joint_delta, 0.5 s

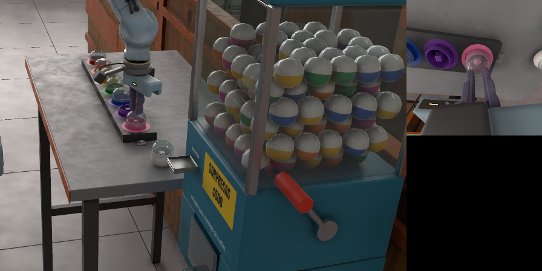R joints 9 32 4 118 -13 35 -31, 498 -43 74, 0 0 -100, 34 -94 -1, 13. Torso joints 541. Base. Camera 111 -1442 703, 34 83 -43, 94 -34 8

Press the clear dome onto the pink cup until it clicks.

R498526497500505471510500 T499 B500500500
